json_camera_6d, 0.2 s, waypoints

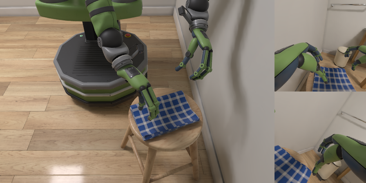R 27 61 654, 22 88 42, 46 29 -84, 61, tips 15 3 145, 23 79 144, 6 79 144. L 171 -70 717, -43 87 25, -56 -48 67, 60, tips 15 -3 145, 23 -78 144, 6 -78 144. Camera 1105, 0 -67 -74
{"right": {"position": [0.027, 0.061, 0.654], "rotation": [0.862, -0.381, 0.336, 0.456, 0.291, -0.841], "gripper": 0.061, "thumb": [0.015, 0.003, 0.145], "index": [0.023, 0.079, 0.144], "middle": [0.006, 0.079, 0.144]}, "left": {"position": [0.171, -0.070, 0.717], "rotation": [-0.704, -0.148, -0.694, -0.563, -0.478, 0.674], "gripper": 0.060, "thumb": [0.015, -0.003, 0.145], "index": [0.023, -0.078, 0.144], "middle": [0.006, -0.078, 0.144]}}

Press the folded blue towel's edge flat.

{"right": {"position": [0.009, 0.007, 0.666], "rotation": [0.862, -0.379, 0.335, 0.457, 0.298, -0.838], "gripper": 0.061, "thumb": [0.015, 0.003, 0.145], "index": [0.023, 0.079, 0.144], "middle": [0.006, 0.079, 0.144]}, "left": {"position": [0.171, -0.070, 0.717], "rotation": [-0.705, -0.147, -0.694, -0.564, -0.478, 0.673], "gripper": 0.060, "thumb": [0.015, -0.003, 0.145], "index": [0.023, -0.078, 0.144], "middle": [0.006, -0.079, 0.144]}}
